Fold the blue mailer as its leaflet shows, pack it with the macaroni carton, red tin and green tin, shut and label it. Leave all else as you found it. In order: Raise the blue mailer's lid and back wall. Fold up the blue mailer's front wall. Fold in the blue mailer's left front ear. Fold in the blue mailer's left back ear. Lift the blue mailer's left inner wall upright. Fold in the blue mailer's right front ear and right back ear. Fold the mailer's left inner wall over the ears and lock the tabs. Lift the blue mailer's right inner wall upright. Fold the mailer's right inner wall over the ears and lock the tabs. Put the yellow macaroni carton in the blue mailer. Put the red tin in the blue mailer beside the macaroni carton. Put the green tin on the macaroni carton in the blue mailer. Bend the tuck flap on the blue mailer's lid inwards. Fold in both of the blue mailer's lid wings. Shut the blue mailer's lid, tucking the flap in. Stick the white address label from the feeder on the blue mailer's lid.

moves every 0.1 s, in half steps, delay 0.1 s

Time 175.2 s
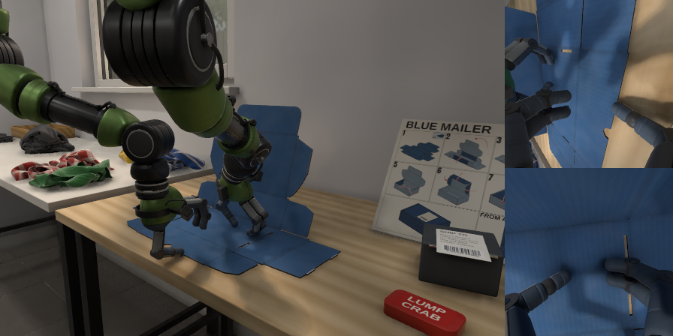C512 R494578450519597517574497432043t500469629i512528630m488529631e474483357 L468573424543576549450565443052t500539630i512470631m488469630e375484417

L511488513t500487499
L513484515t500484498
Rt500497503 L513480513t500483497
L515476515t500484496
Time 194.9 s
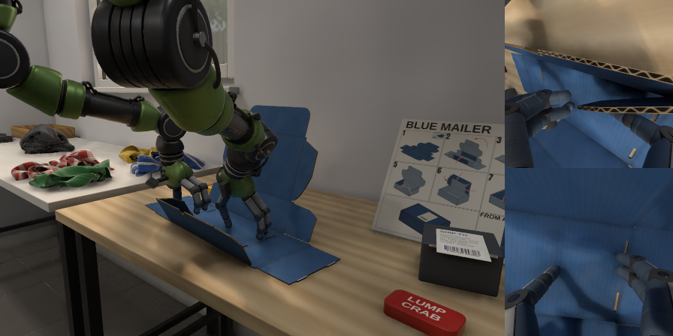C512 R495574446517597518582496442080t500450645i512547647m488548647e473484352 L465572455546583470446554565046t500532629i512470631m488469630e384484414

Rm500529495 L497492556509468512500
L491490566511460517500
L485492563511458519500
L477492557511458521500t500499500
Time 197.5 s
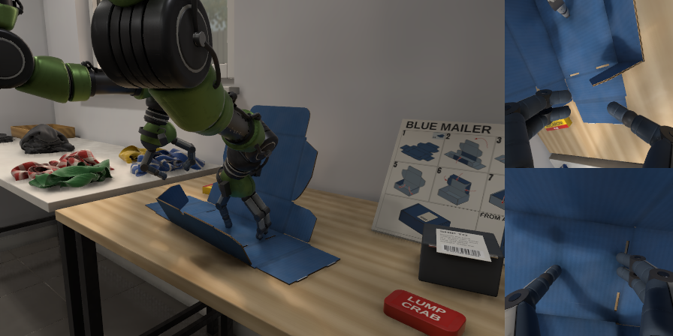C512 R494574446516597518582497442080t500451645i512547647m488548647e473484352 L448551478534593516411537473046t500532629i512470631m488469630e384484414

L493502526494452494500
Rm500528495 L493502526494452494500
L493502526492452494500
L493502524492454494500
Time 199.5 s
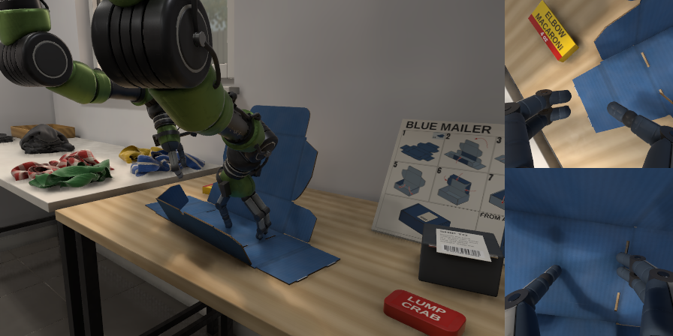C512 R494574446517597518582497442080t500451645i512547647m488549646e473484352 L446557506519593530522526406046t500532629i512470631m488469630e394483430

L543532564485458483500
L543532564485456483500
L543532562485456481500
L543532562485458481500
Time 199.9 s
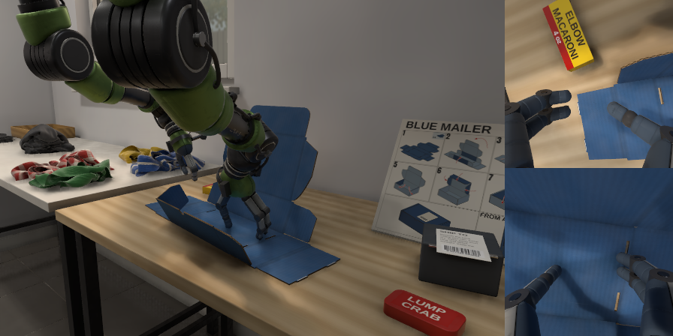C512 R494574446516597518582497442080t500451646i512547647m488549646e473484352 L453562516521594526546514412046t500532629i512470631m488469630e399479443

L539530558485460483500
L528520541491472488500
Rm500526496 L515510521494484494500
hold
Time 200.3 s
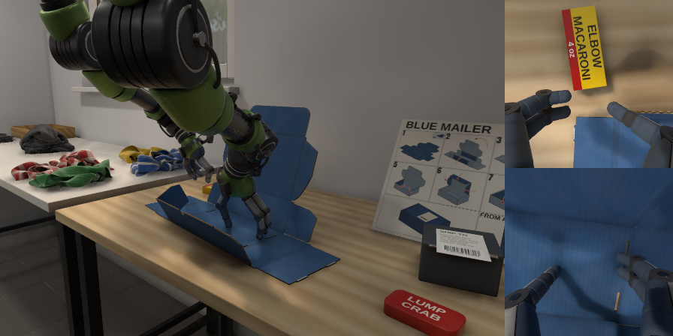C512 R494574446516597518582497442080t500451646i512547647m488549646e473484352 L459567526525594523566501425046t500532629i512470631m488469630e404472457

hold
hold
Rt500496500
R502526490 L508506496508498504500
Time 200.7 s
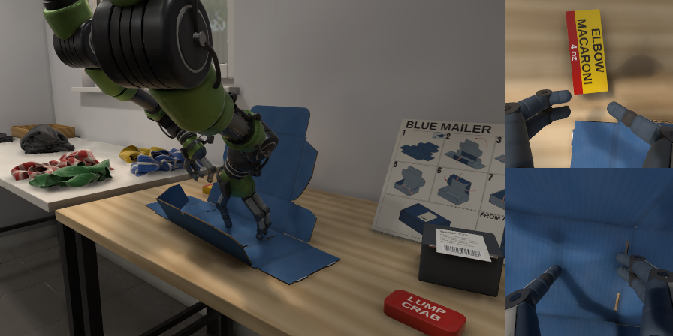C512 R494574446516597518582497442080t500451646i512547647m488549646e473484352 L459568527525594523568500427046t500532629i512470631m488469630e404472459

R500526494 L521512489520492511500
R496526496 L531522479529488515500
R496526498 L539526468535484516500
R496526498m500523497 L528528455532488509500
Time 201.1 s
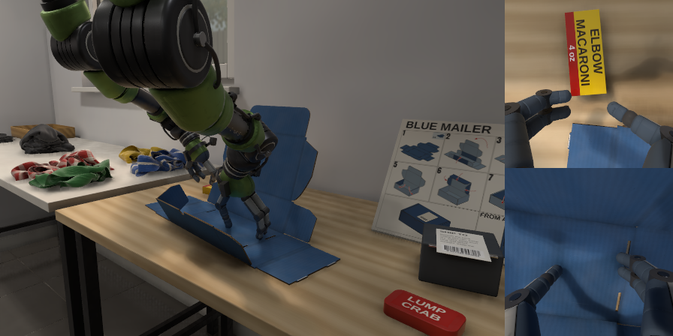C512 R494574447516597518582497442079t500453645i512547647m488551646e473484352 L462569526520593531570509429046t500532629i512470631m488469630e405474453

R498526498t500492501m500521497 L501530436520494499500
Rt500490501m500519498 L468538408506504492500
Rt500488501m500513498 L447542388497510488500
Rt500486501m500487502 L446550369492516492500t500508502
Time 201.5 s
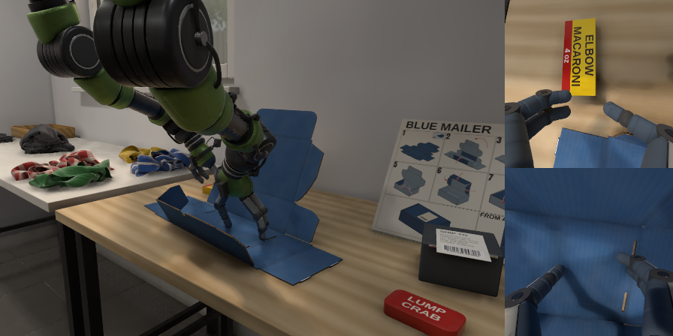C512 R493575447515597519582498443084t500457645i512547647m488568645e474484353 L464569522519588544575516436040t500526628i512470631m488469630e402478443

R502500500500500500500t500485500m500479502 L504500500500500500500t500508503i500502500m500502500
Rt500484500m500481502 L530492547t500507503
Rt500488499m500482501
Rt500502500m500483501 Lt500498500
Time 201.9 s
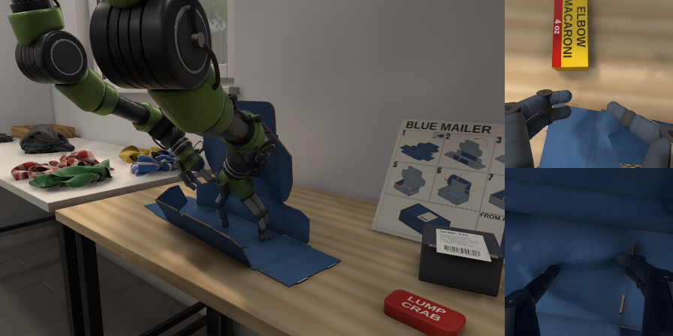C512 R493574446514597520582500443091t500445646i512547647m488559645e473484352 L462569517525589538575507434045t500532630i512471631m488470630e399481439

Rt500508500m500484501 Lt500497499
R494502496m500485501 Lt500497499
Rt500505500m500488501
hold
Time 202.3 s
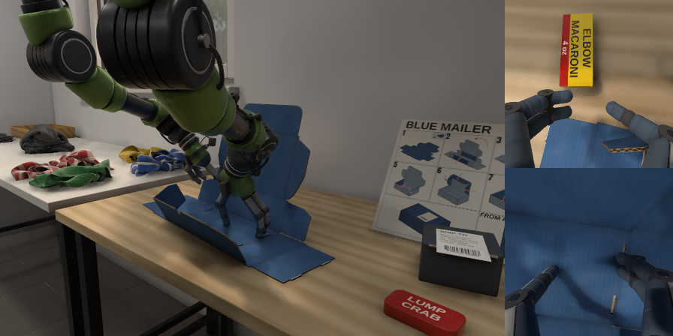C512 R494574447515597519582498443084t500447646i512547647m488549646e473484352 L463568520523589541575510435043t500531630i512471631m488471630e399480439

hold
R500510498m500495501 L491504512500508506500
R498514498 L481510521497514512500
R496518496m500497501 L471520523494514510500t500499500
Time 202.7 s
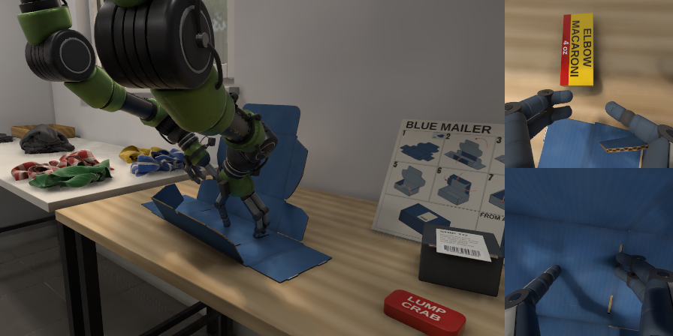C512 R494574447515597519582498443078t500450646i512547647m488544646e473484352 L463568520523588541575511435042t500530630i512471631m488471630e399480440

R496520496 L471532513488512503500
R496520496m500498502 L474536501486510495500
Rm500498502 L481530487486508491500
R498520494m500498502 L477520467493506488500
